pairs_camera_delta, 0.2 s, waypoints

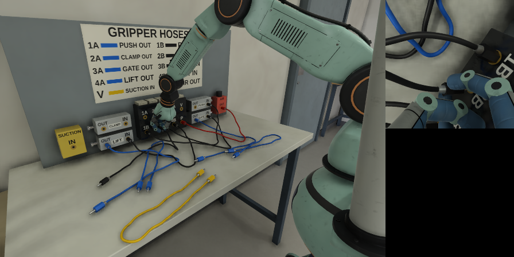R -144 8 929, -25 74 63, -58 -63 51, 19, tips 0 28 103, 10 -1 140, -15 2 143. Base. Camera 413, -1 -93 -37

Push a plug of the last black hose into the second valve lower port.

position x=+0 y=+0 z=+0 grip=-15 thumb thumb_x=+0 thumb_y=+0 thumb_z=+0 index index_x=-15 index_y=+0 index_z=-8 middle middle_x=+19 middle_y=-2 middle_z=-10 | base forward=+0 left=+0 turn_left=+0.0
